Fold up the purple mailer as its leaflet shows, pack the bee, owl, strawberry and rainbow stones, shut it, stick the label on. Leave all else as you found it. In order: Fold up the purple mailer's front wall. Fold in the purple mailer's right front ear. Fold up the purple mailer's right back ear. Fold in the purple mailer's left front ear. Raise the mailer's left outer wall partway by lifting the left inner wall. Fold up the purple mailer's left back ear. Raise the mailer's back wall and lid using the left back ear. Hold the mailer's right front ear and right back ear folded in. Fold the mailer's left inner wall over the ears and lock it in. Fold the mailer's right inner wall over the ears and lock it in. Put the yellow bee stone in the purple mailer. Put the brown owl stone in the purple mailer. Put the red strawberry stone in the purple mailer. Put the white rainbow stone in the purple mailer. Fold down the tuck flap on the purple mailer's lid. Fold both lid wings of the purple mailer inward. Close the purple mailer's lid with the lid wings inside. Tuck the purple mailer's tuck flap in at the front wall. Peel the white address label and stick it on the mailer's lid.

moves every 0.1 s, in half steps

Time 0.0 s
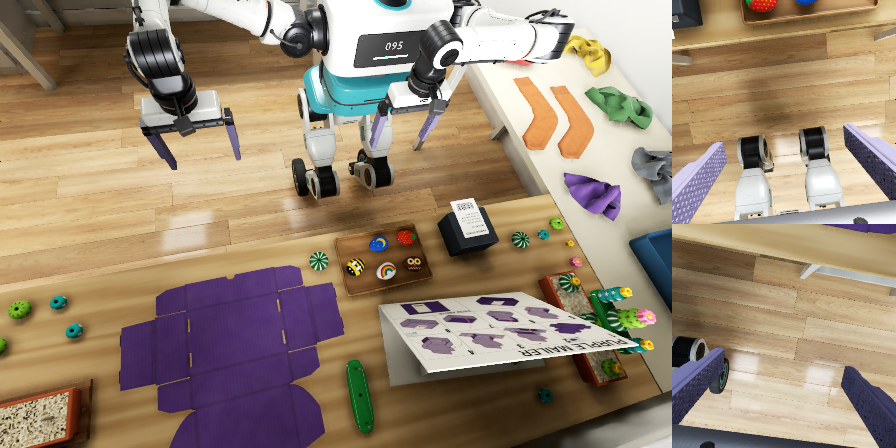C565 R442652354500600500403500474128e421598425 L557655380500600500403500474128e625598409

hold
R500496500 L500496500
R500484500e500484500 L500484500e500484500
R500470500e500470500 L500470500e500468500
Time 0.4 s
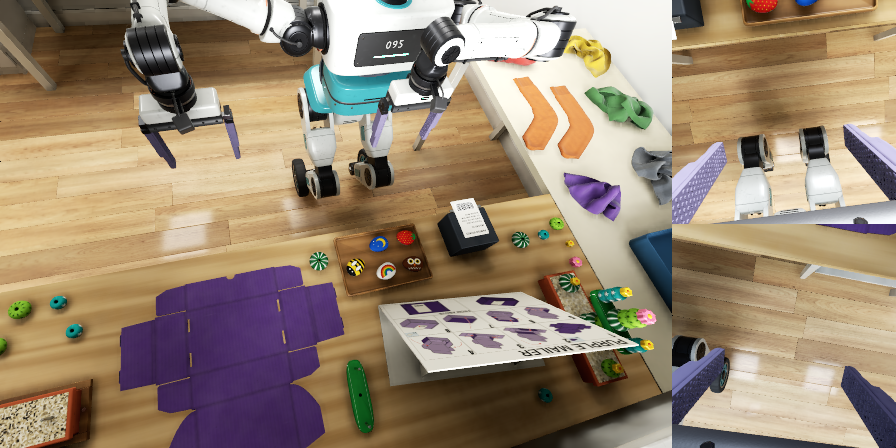C565 R442649354500600500403500474128e421596425 L557653379500600500403500474128e625597409

R500458500e500460500 L500458500e500460500
R500450500e503454500 L500450500e498456501
R500452500e503454500 L500452500e498456501
R500460500e500460500 L500460500e500460500
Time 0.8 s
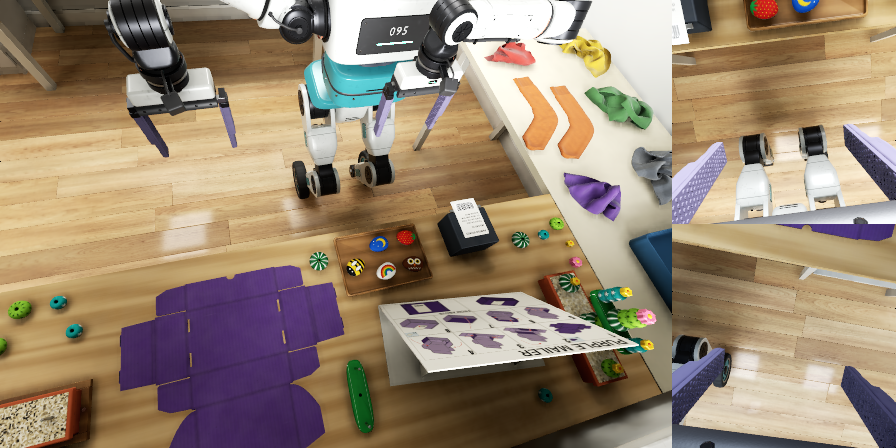C565 R442639354500600500403500474128e422587425 L557642380500600500403500474128e625588409

R500460500e500460500 L500460500e500460500
R500460500e500460500 L500460500e500460500
R500460500e500460500 L500460500e500460500
R500462500e500462500 L500462500e500460500
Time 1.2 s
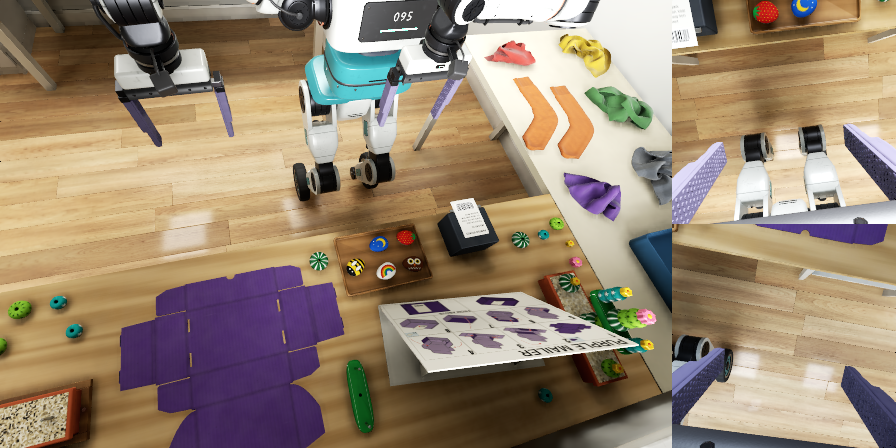C565 R442630354500600500403500474128e422578425 L557634379500600500403500474128e625579409

R500464500e500462500 L500464500e500462500
R500462500e500462500 L500462500e502464499
R500464500e497462500 L500466500e502464499
R500476500e496468501 L500476500e503466497
